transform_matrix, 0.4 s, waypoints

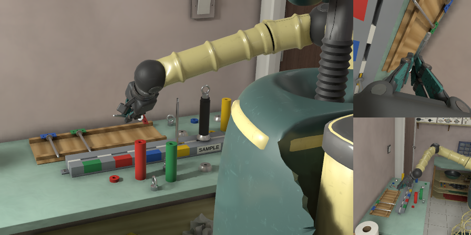R 835 58 123, 69 0 -72, 70 20 68, 7. Base. Camera -543 507 709, 85 -37 -38, -39 -92 2
matrix: -0.144 0.705 0.695 0.835 0.980 0.200 0.000 0.058 -0.139 0.681 -0.719 0.123; gripper: 0.007
base: 0.000 0.000 0.000

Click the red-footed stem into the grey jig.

matrix: 0.395 0.556 0.731 0.792 0.814 -0.581 0.003 0.092 0.427 0.594 -0.682 0.154; gripper: 0.000
